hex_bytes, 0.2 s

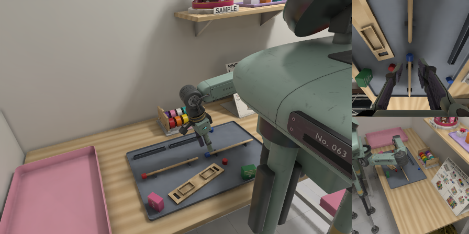R 86 592 761, 24 97 10, -39 0 92, 37. Base. Camera 668, -4 51 86, 100 7 0

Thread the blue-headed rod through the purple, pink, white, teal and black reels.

8087F281B7F87FF81EB04800800800
